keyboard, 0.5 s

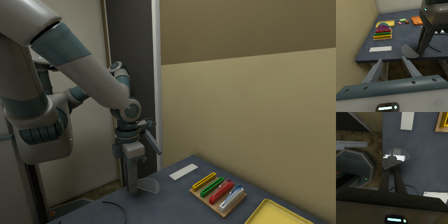R -120 347 419, 0 100 0, 55 0 -84, 16. L -72 310 562, 58 56 -59, -71 0 -70, 70. Camera 359, 0 23 97, 100 1 0

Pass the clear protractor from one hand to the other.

R> d2 w10
